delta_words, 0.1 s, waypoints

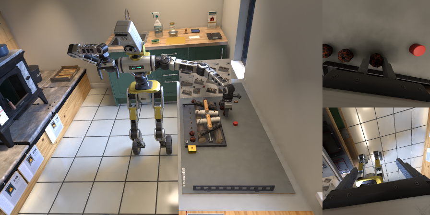R -428 697 1338, 0 100 0, -100 0 6, 110. L 381 1005 1221, 0 100 0, -5 0 -100, 34. Base. Camera 1037, -5 60 80, 100 9 0

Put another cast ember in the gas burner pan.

R up 1 L left 1 up 67 close 10 B500500500
